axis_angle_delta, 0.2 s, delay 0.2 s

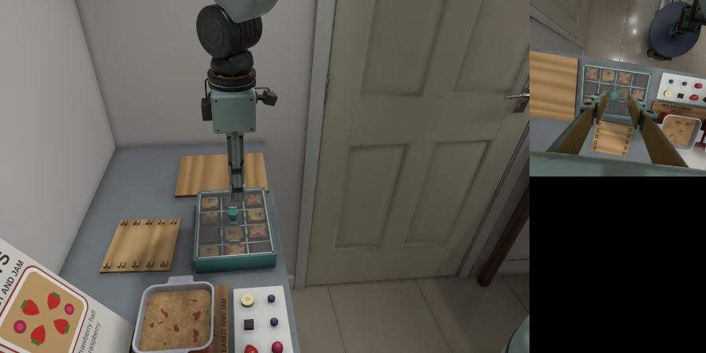R 536 -481 169, 1 -1 -100, -2 100 -1, 50. Camera 534 184 677, -7 -80 -59, -100 9 0

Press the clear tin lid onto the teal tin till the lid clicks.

position: -2.3 2.1 3.9; rotation: 0.67 0.74 -0.05 0.6
